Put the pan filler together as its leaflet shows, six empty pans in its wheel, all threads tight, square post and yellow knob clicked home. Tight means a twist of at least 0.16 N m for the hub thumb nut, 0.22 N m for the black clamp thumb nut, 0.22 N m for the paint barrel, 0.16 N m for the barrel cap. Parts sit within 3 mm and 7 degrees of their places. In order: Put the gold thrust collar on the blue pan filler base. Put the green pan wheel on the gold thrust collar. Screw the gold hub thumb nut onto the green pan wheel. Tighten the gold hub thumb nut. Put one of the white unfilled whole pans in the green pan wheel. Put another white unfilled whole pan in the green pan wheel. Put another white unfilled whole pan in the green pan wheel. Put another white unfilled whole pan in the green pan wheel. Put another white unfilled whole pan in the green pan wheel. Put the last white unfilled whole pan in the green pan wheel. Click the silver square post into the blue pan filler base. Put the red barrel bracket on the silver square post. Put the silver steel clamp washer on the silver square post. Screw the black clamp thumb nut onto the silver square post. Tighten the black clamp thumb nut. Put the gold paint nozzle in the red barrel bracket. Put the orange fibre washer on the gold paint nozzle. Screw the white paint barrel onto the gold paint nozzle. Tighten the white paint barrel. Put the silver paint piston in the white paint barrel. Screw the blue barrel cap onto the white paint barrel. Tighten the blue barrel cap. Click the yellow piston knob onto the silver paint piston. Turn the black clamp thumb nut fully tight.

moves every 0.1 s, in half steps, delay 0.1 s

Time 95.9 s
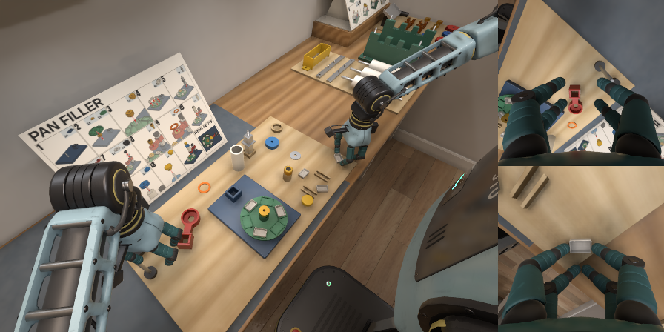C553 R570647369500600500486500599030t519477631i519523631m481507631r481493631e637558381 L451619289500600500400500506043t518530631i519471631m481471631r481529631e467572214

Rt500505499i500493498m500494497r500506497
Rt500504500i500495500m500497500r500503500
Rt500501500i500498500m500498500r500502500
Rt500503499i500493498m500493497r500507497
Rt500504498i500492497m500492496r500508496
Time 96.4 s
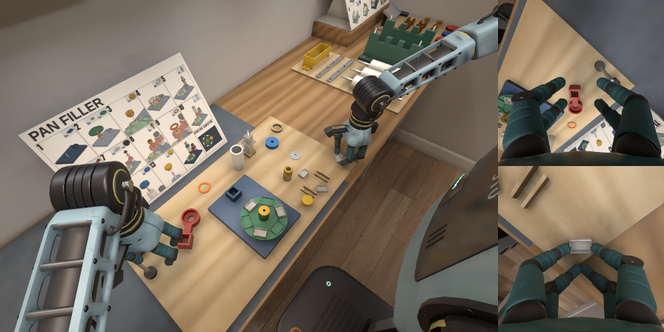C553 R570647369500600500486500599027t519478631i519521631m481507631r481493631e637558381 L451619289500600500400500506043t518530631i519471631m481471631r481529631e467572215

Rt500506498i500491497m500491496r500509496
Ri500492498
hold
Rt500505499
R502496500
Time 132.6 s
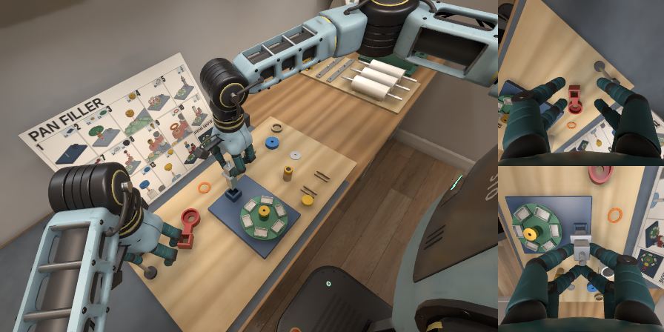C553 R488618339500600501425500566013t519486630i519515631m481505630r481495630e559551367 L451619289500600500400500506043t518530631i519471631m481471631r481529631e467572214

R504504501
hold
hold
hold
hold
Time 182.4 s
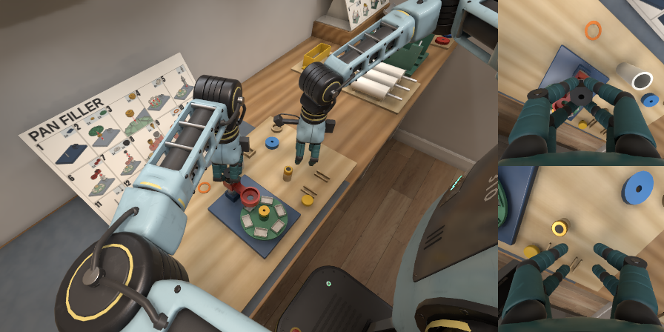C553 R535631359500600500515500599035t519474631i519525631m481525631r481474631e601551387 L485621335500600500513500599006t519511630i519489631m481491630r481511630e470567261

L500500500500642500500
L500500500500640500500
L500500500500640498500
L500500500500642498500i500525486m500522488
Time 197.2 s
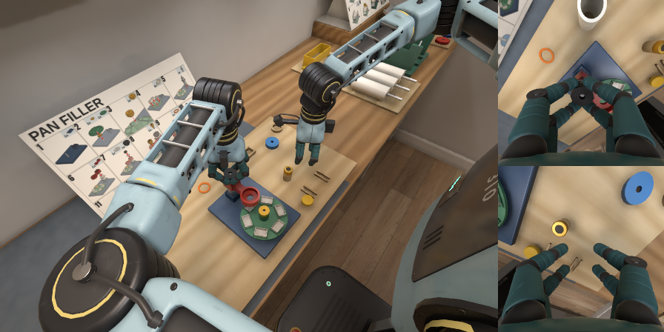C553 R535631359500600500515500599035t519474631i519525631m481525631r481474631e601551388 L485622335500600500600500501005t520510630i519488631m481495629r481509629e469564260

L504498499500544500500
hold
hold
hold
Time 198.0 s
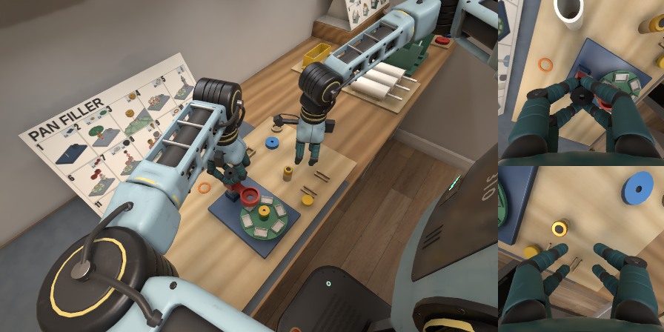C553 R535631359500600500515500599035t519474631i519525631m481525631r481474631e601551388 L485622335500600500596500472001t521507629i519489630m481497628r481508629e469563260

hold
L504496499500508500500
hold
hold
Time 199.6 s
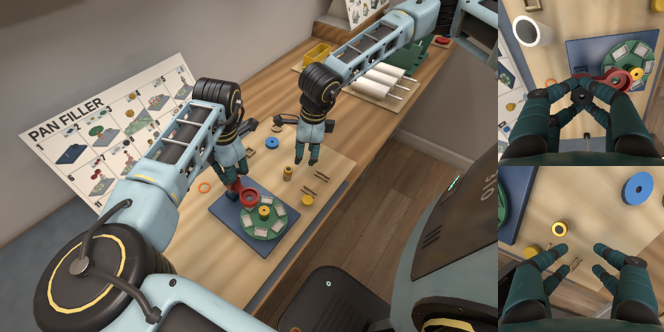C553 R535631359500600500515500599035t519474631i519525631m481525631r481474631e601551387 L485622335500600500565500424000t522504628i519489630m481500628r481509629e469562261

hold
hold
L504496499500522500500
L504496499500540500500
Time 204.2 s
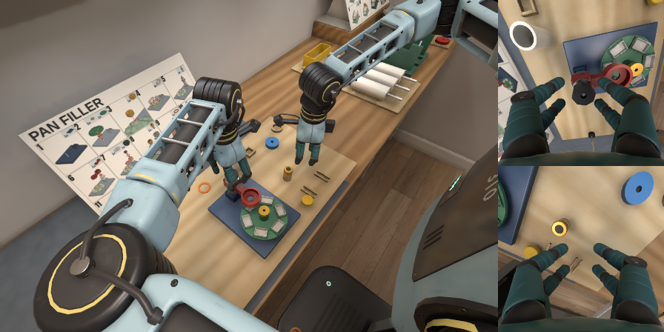C553 R535631359500600500515500599035t519474631i519525631m481525631r481474631e601551387 L485621335500600500560500420046t519531631i519468631m481466631r481530632e469562261

R466494456 L467452460500464500500i500503500
R466508456 L441464430500444500500i500502500
R476512468 L419482409500432500500
L411492399500428500500
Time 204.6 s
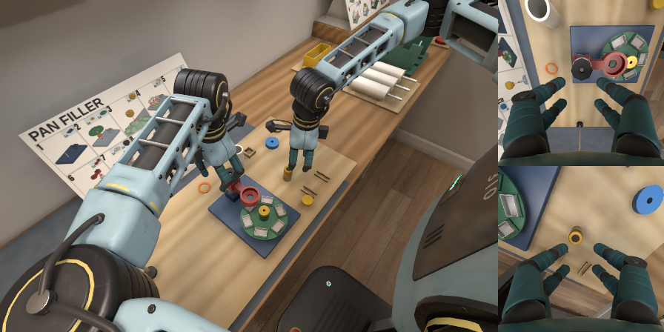C553 R529631352501600500515500599035t519474631i519525631m481525631r481474631e594552386 L478614328500600500577500436043t519529631i519470631m481470631r481529631e466559255

L409498397500426500500
L409500397500426500500
L413506400498426500500
L417514407498428500500
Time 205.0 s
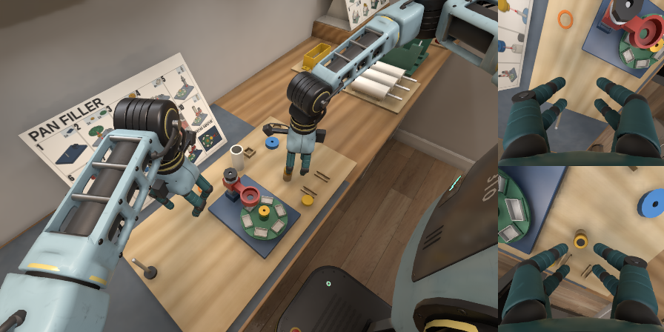C553 R528631351500600500515500599035t519474631i519525631m481525631r481474631e592552386 L462614311500600501597500476043t519529631i519471631m481470631r481529631e462559236

L435526429498428500500
L457534452498432502500
L481526475498452502500
L494514491500474502500
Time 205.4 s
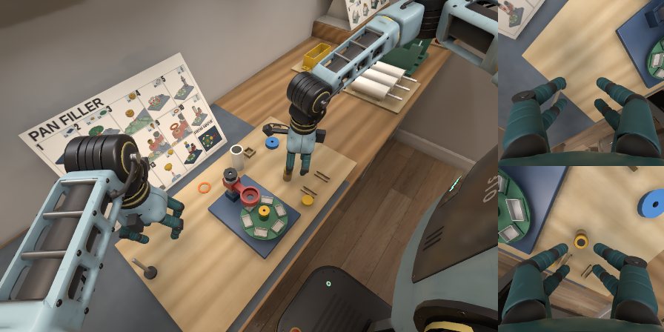C553 R528631351500600500515500599035t519474631i519525631m481525631r481474631e592552386 L451618299500600500598500519043t519529631i519471631m481470631r481529631e462560224

hold
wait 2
L502498498
hold
hold
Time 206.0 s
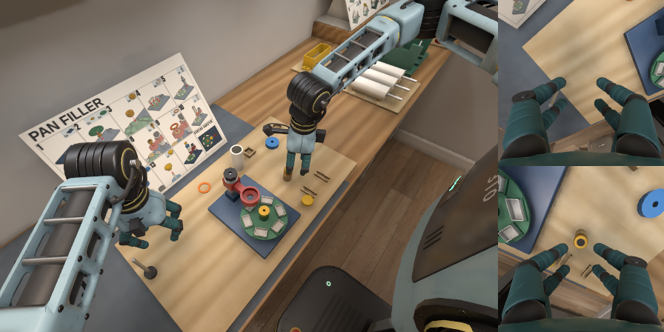C553 R528632351500600500515500599035t519474631i519525631m481525631r481474631e592552386 L450620299500600500597500525043t519529631i519471631m481470631r481529631e462561223

L504498501
hold
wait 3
L502498498t500505501i500495501m500495501r500505501
Lt500517503i500483503m500483503r500517503
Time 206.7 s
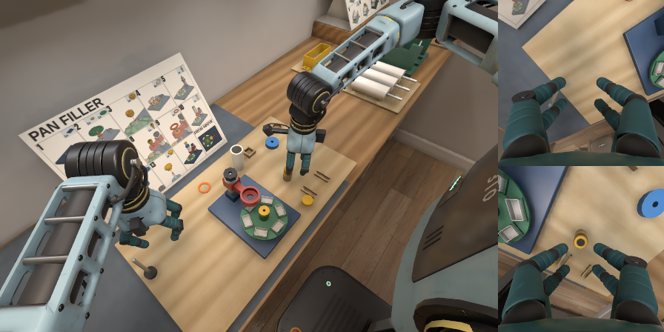C553 R528632351500600500515500599035t519474631i519525631m481525631r481474631e592552386 L451619299500600500597500525043t519529631i519470631m481470631r481529631e462561223

Lt500529502i500472502m500473502r500529502
Lt500528499i500471499m500471499r500531499
Lt500520497i500478497m500478497r500522497
hold
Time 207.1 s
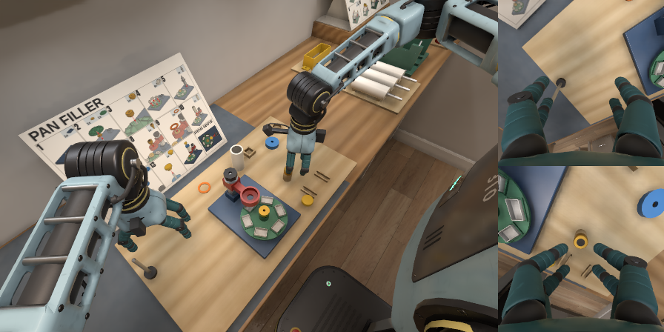C553 R528632351500600500515500599035t519474631i519525631m481525631r481474631e592552386 L451619299500600500597500525101t519560633i519443633m481443633r481558633e462561223

hold
hold
R502508498 L502516500t500494500i500505500m500506500r500495500
R502516498 L502534500t500488500i500512500m500512500r500489500
R500526498 L502546498t500489500m500512500r500489500
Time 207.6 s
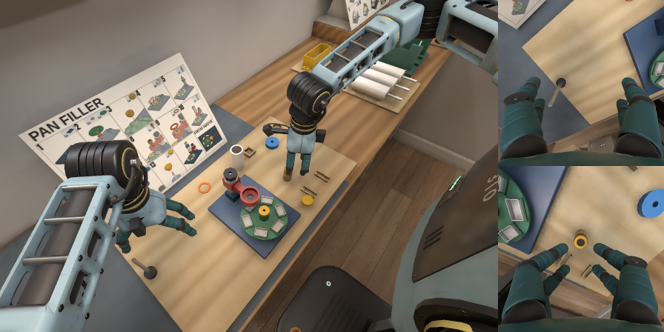C553 R528632351500600500515500599035t519474631i519525631m481525631r481474631e592552386 L451620299500600500597500525112t519564631i519436631m481436631r481564632e462561223

R500532500 L502544498t500490499i500510499m500511499r500490499
R502530500 L502530498t500490499i500510499m500511499r500490499
R502522500t500505500i500495500m500495500r500506500 Lt500489496i500511497m500512494r500490498
R504512499 Lt500487488i500512490m500513488r500489491
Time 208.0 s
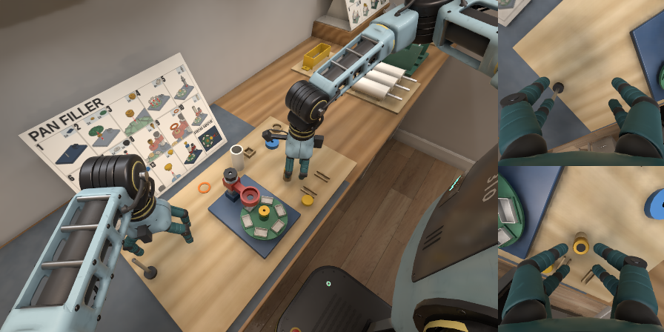C553 R528637351501600500515500599035t519474631i519525631m481525631r481474631e591555385 L451628299500600500597500525084t519549631i519450631m481451631r481551631e463563224

Rt500505500i500495500m500495500r500506500 L502500498t500483483i500516484m500517483r500486485
R502500498t500505500i500495500m500495500r500506500 Lt500486485i500515484m500514485r500484483
Rt500505500i500495500m500495500r500506500 Lt500491490i500512488m500510489r500487487
Rt500501500i500498500m500495500r500506500 Lt500497496i500508492m500503496r500491491
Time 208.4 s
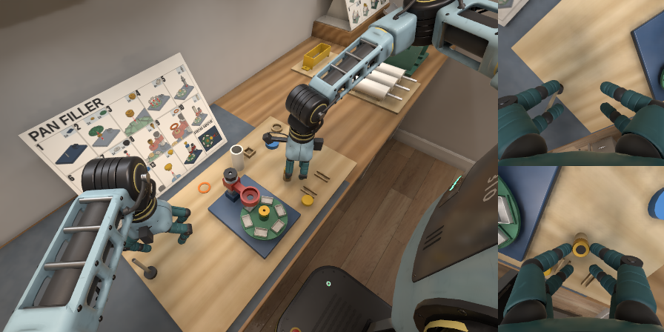C553 R528639351500600500515500599024t519480631i519520631m481520631r481481631e590556385 L451628299500600500597500525046t519530615i519468618m481470616r481534619e463564224

Rt500499500i500500499m500495500r500506500 Lt500498497i500503496m500502497r500497496
Rm500495500r500506500 Lt500498499i500502498m500502498r500498498
Rm500495500r500506500 Lm500502499
Rm500495500r500506500 Lt500497499i500504498m500505498r500495498
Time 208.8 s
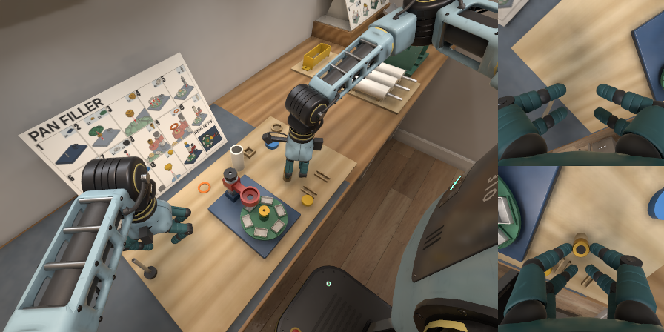C553 R528638351500600500515500599024t519480631i519520631m481514631r481488631e590556385 L451628299500600500597500525035t519525610i519475610m481474610r481526610e463564224

Ri500501501m500495500r500506500 Lt500499499i500501499m500502499r500498499
Rm500495500 Lt500497498i500505497m500505497r500495497
Rm500495500 Lt500501500i500499500m500499500r500501500
Rt500504499i500495499m500496498r500505498
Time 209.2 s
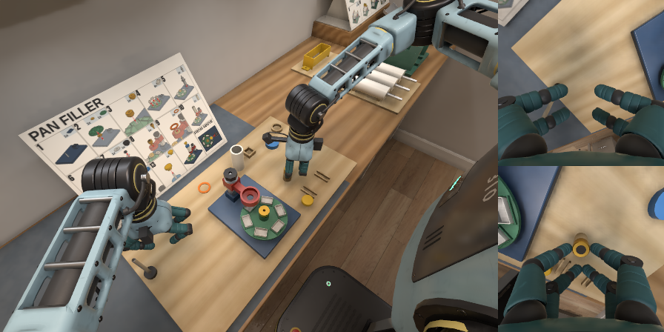C553 R528638351500600500515500599025t519480631i519521631m481508631r481494632e590556385 L451628299500600500597500525028t519522608i519478608m481478608r481522608e463564224

Rt500508497i500488496m500490495r500511494
Rt500512496i500483494m500485492r500517491
Rt500511496i500483494m500484492r500517491
hold
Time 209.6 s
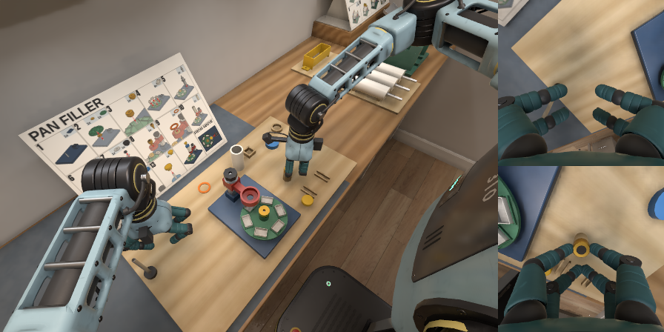C553 R528639351500600500515500599020t519483630i519519631m481507631r481496631e590556385 L451628299500600500597500525032t519524609i519476609m481476609r481524609e463564224

hold
R502492498
R502482500
R502460500
R500438498
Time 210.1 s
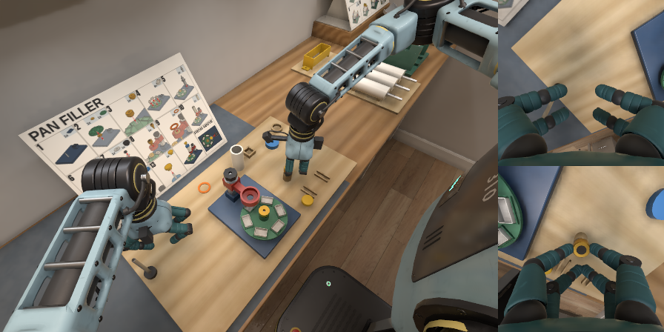C553 R528637351500600500515500599020t519483630i519519631m481507631r481496631e591555385 L451628299500600500597500525032t519524609i519476609m481476609r481524609e463564224

R494410491500494502500e500456498
R482392480500488500500
R460394457500482500500
R436410435500478500500
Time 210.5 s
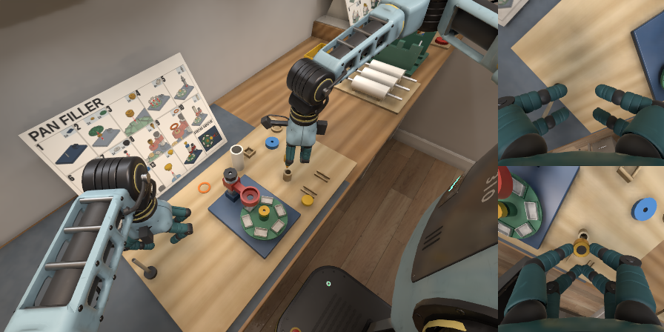C553 R527624350499600500512500599020t519483630i519519631m481507631r481496631e592549386 L451628299500600500597500525032t519524609i519476609m481476609r481524609e463564224

R417436417500478500500
R409460409500478500500
R407484407500478500500
R415506411500478502500
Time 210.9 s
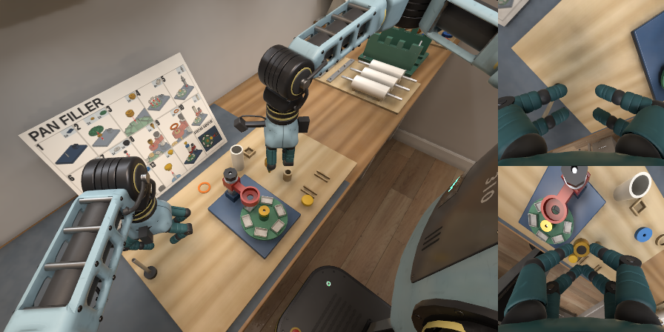C553 R511611336500600500498500600020t519483630i519519631m481507631r481496631e577544379 L451628299500600500597500525032t519524609i519476609m481476609r481524609e463564224

R442530437500484502500
R471546465500490502500
R492540490
hold
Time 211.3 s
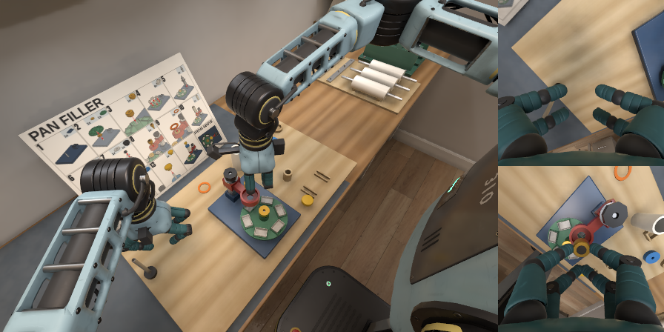C553 R501616325501600500489500599020t519483630i519519631m481507631r481496631e563547370 L450628298500600500597500525032t519524609i519476609m481476609r481524609e463564224

hold
R504500501500498502500
hold
hold
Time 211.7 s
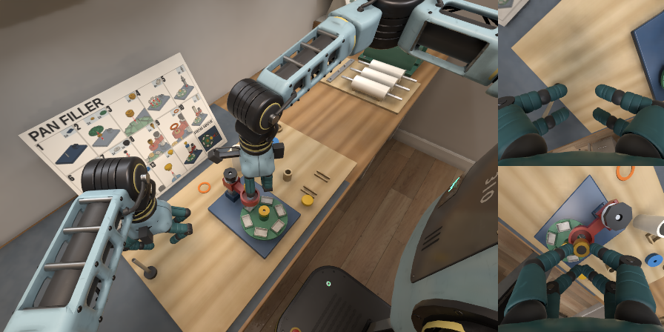C553 R501618325500600500488500599020t519483630i519519631m481507631r481496631e562548369 L451628299500600500597500525032t519524609i519476609m481476609r481524609e463564223

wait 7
R504500501
R504502501
R504508501
R502510500
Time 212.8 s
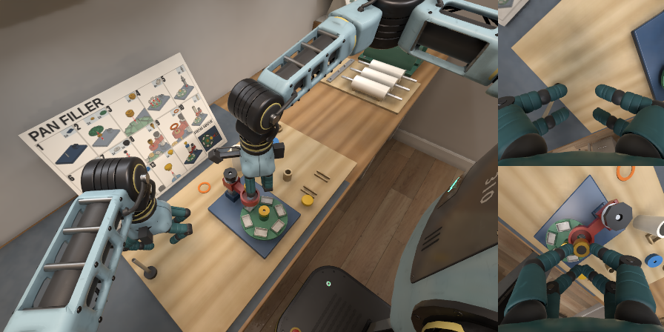C553 R501618326500600500487500599020t519483630i519519631m481507631r481496631e562548370 L451628299500600500597500525032t519524609i519476609m481476609r481524609e463564223

R502512500
R502512498500500500500
R504514499
R504516499
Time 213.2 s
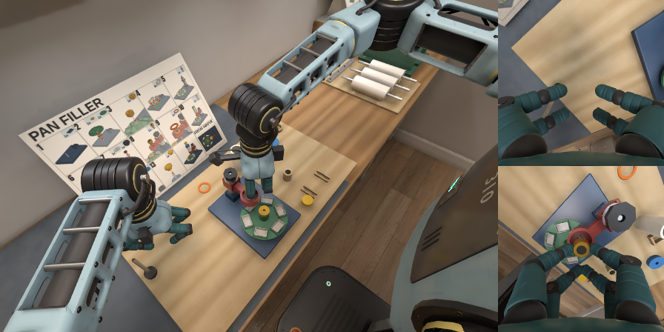C553 R501620326500600500487500599020t519483630i519519631m481507631r481496631e562549369 L451628299500600500597500525032t519524609i519476609m481476609r481524609e463564223

R504518501
R504518501
R502516500
R502510500e493502494
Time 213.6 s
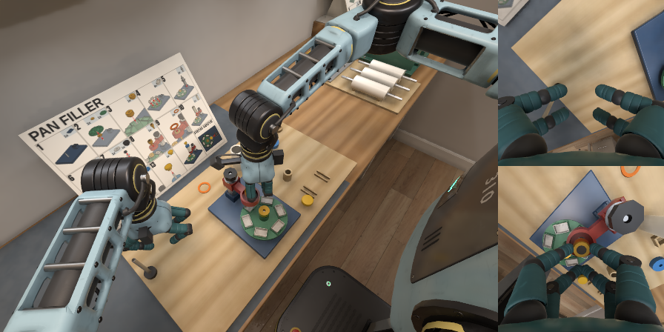C553 R501623326500600500487500599020t519483630i519519631m481507631r481496631e562551369 L451628299500600500597500525032t519524609i519476609m481476609r481524609e463564223

R502506500e496500497
Re496498497
hold
hold
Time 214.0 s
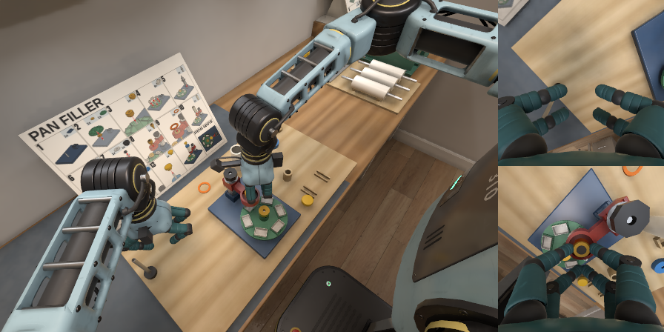C553 R501625326500600500487500599020t519483630i519519631m481507631r481496631e561551369 L451628299500600500597500525032t519524609i519476609m481476609r481524609e463563224

hold
R504498501t500505498i500492497m500492496r500508496
Rt500501500i500501500m500499500r500499500
Rt500498500i500502500m500502500r500498500
R502496498t500496500i500504500m500504500r500496500 L503498505
Rt500491500i500508500m500514500r500487500 L509498526
R504492501t500494500i500505500m500512500r500486500 L517498555
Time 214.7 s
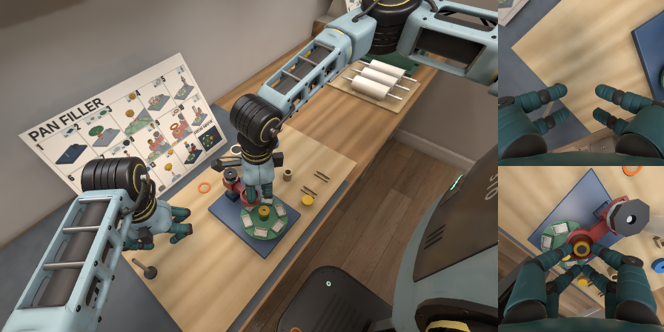C553 R501625326500600500487500599025t519481631i519521631m481509631r481493631e562551369 L451628299500600500597500525032t519524609i519476609m481476609r481524609e463563224

R506476511t500494501i500505500m500514500r500484500 L528498590
R511462527t500499501i500500499 L535498618
R518464559i500499500 L539498633
R530476592t500501500 L542496640
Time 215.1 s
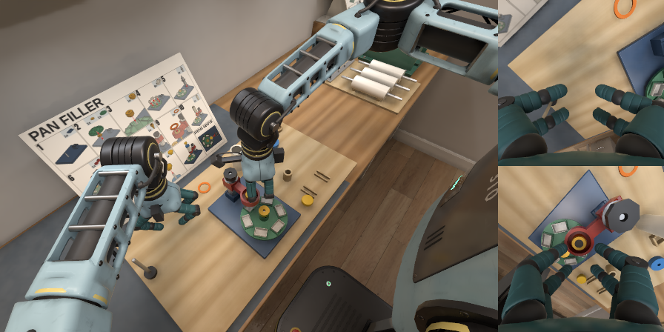C553 R502622327500600500487500599038t519474631i519527631m481522631r481478631e563549370 L453628309500600500597500525032t519524609i519476609m481476609r481524609e463565237

R536488618 L542498642
R539494627 L541506635
R540498629 L532542603
R539500627 L521580564
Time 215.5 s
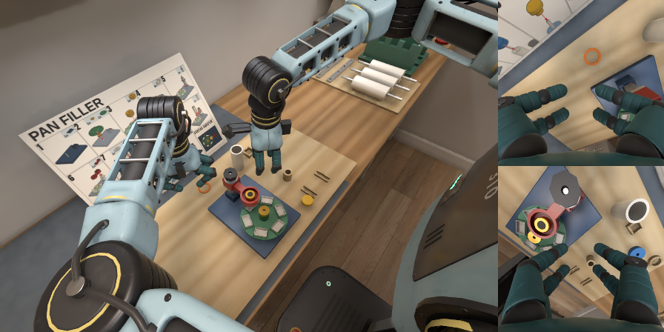C553 R507618345500600500487500599036t519474631i519526631m481526631r481474631e575548379 L461629336501600499597499525032t519524609i519476609m481476609r481524609e470566261

R538506622 L511594527
R533514613 L505582507
R527528587 L500552498
R519536557
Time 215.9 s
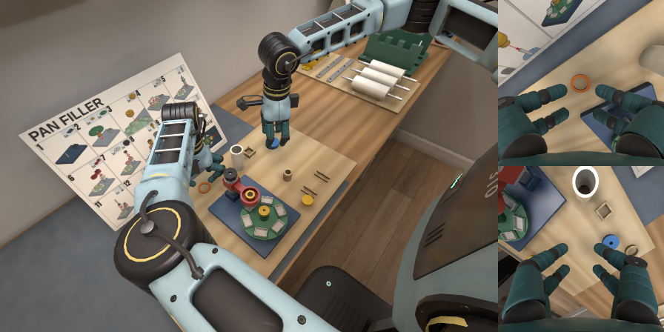C553 R514619367500600499487501599036t519474631i519526631m481526631r481474631e587549384 L463642345501600499597500525032t519524609i519476609m481476609r481524609e478571271

R511528527
R504514509
hold
hold
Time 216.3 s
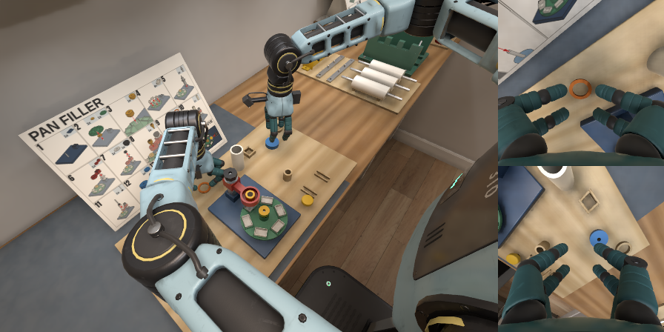C553 R516624375500600500487500599036t519474631i519526631m481526631r481474631e590551385 L463646345500600500597500525032t519524609i519476609m481476609r481524609e478573271

hold
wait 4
R499498496
hold
R499498496
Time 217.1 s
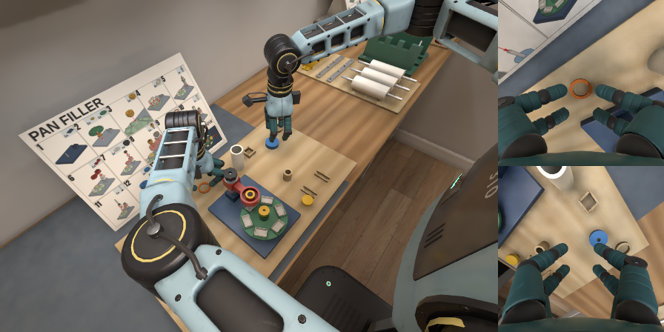C553 R516624375500600500487500599036t519474631i519526631m481526631r481474631e590551385 L463646345500600500597500525032t519524609i519476609m481476609r481524609e478573271

hold
hold
hold
L500508498
L501516496
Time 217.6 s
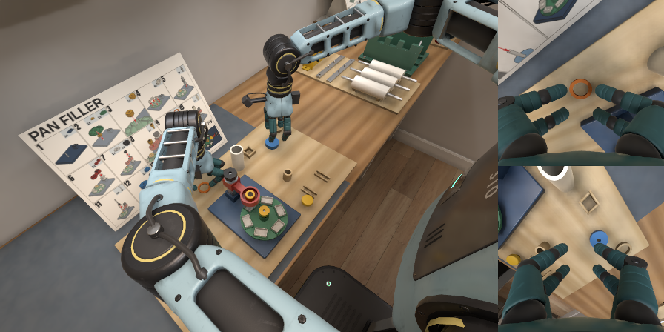C553 R516624375500600500487500599036t519474631i519526631m481526631r481474631e589551385 L463646345500600500597500525032t519524609i519476609m481476609r481524609e478573271

L501526496
L501532496
L500530498
L502524498
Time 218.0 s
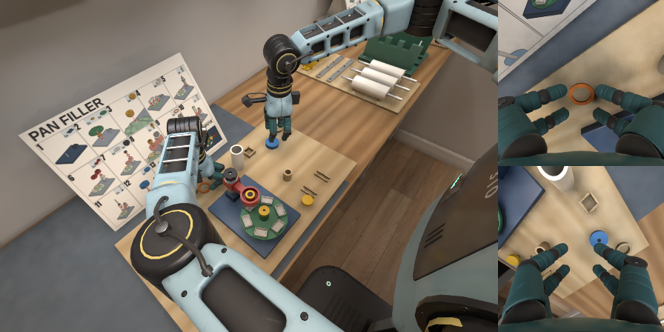C553 R516624375500600500487500599036t519474631i519526631m481526631r481474631e589551385 L463651344500600500597500525032t519524609i519476609m481476609r481524609e480574272

hold
L500504498
hold
hold
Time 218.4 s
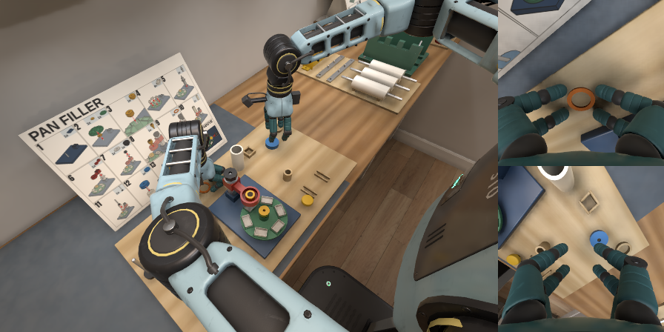C553 R516624375500600500487500599036t519474631i519526631m481526631r481474631e589551385 L463653345500600500597500525032t519524609i519476609m481476609r481524609e481576273

Lm500499500
Lr500501501
Li500499501
Lt500501501
hold
Lt500495500i500505500m500505500r500496500
Lr500495500
Lt500495500i500505500m500505500
L501502496t500495500i500505500m500505500r500495500
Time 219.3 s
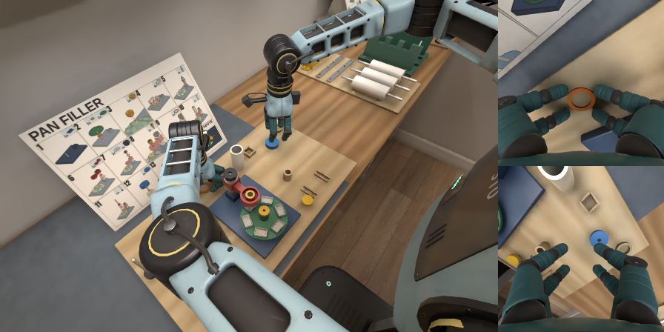C553 R516624375500600500487500599036t519474631i519526631m481526631r481474631e589551385 L463653345500600500597500525026t519521609i519479609m481479609r481522609e481576273

Lt500495500i500505500m500505500r500495500
Lt500495500i500505500m500505500r500495500
Lt500495500i500505500m500505500r500495500
Lt500496500i500505500m500505500r500496500
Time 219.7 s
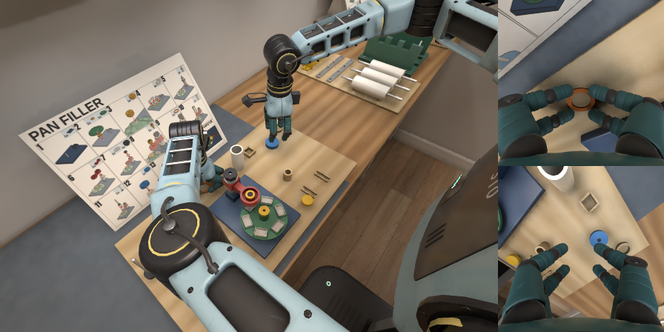C553 R516624375500600500487500599036t519474631i519526631m481526631r481474631e589551385 L463653345500600500597500525015t519515609i519484609m481484609r481517609e481576273

Lt500500501i500504500m500500501r500496500
Lt500499499i500501499m500502499r500499499
Lt500497498i500503497m500504497r500496497
Li500504497
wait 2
L501496496
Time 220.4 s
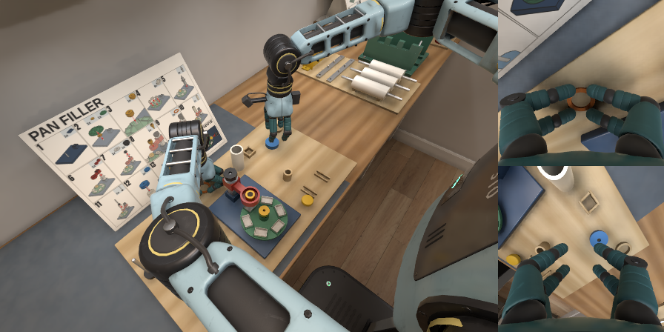C553 R516624375500600500487500599036t519474631i519526631m481526631r481474631e589551385 L463653345500600500597500525012t519514609i519486609m481485609r481515609e481576273

L501488496
L500480498
L500472498
L503456496500496500500
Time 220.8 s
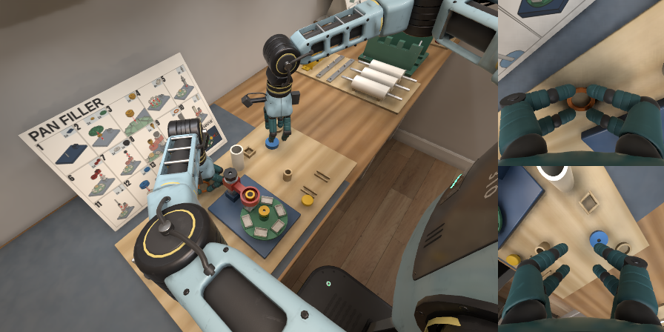C553 R516624375500600500487500599036t519474631i519526631m481526631r481474631e589551385 L463651345500600500597500525012t519514609i519486609m481485609r481515609e480575272

L505436495500492500500
L509408494500490500500
L515386489498488498500
L526374481498488498500
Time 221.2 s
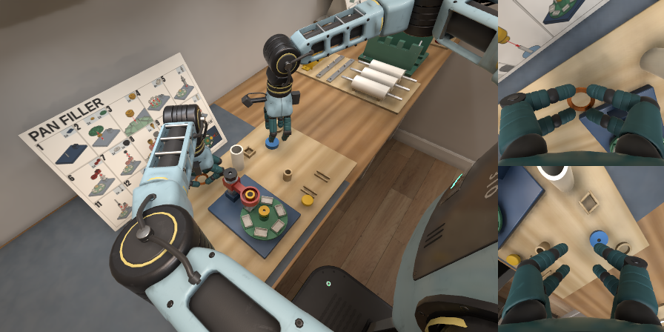C553 R516624375500600500487500599036t519474631i519526631m481526631r481474631e589551385 L464639344499600500596500529012t519514609i519486609m481485609r481515609e476571270

L545378473498488498500
L570404460498490500500
L593436446498488500500
L609466437498488500500
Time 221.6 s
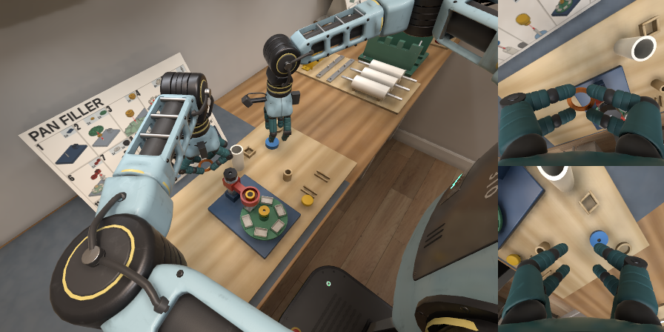C553 R516624375500600500487500599036t519474631i519526631m481526631r481474631e589551385 L472620339500600501593500536012t519514609i519486609m481485609r481515609e470563263

L614488432498488498500
L609516437498488498500
L593540446496488497500
L565556463496490497500
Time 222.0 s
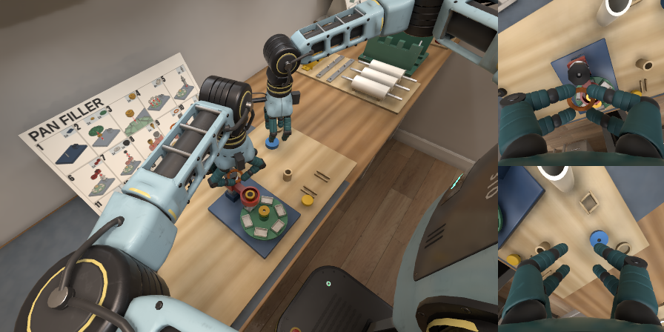C553 R516624375500600500487500599036t519474631i519526631m481526631r481474631e589551385 L491619329499600501590500543012t519514609i519486609m481485609r481515609e467563256

L535560481498492498500
L514544491498494498500
hold
hold
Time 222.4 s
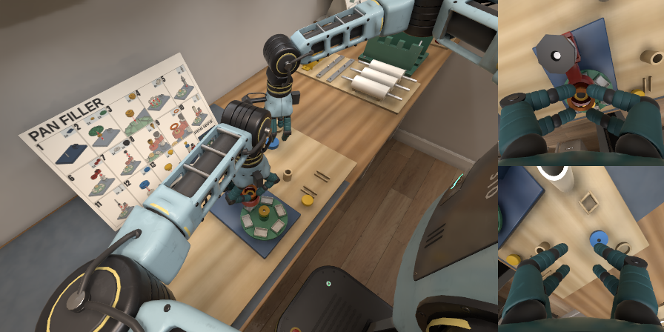C553 R516624375500600500487500599036t519474631i519526631m481526631r481474631e589551385 L497628325500600500588500547012t519514609i519486609m481485609r481515609e468568255

hold
L500500498
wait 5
L500502498
L500508498502500498500
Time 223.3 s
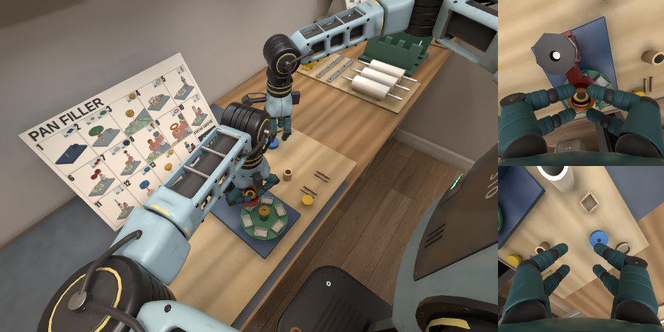C553 R516624375500600500487500599036t519474631i519526631m481526631r481474631e589551385 L497628325500600500588500547012t519514609i519486609m481485609r481515609e468568255

L500512498
L500512498
L502510498500500500500
hold
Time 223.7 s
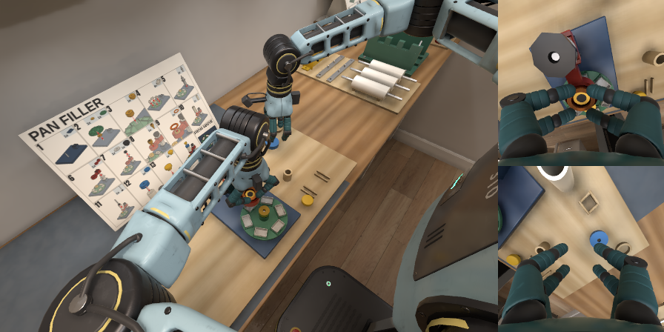C553 R516624375500600500487500599036t519474631i519526631m481526631r481474631e589551385 L497630325501600500588499547012t519514609i519486609m481485609r481515609e468569254

hold
hold
L500498498t500498498i500503498m500503498r500497498
Lt500499499i500501499m500501499r500499499
